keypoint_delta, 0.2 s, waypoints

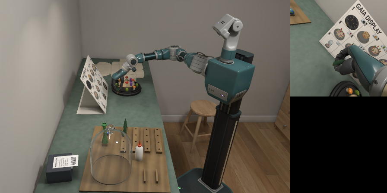R -145 840 1611, 1 100 0, -93 0 -36, 12, tips 14 33 124, 24 59 125, 6 61 125, -10 43 57, -22 42 52. Base. Camera 965, 3 49 87, 100 -6 0

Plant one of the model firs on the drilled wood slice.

R505500566488500497511500505t501507498i499496499m500498499r500500500l500500500 B500500500
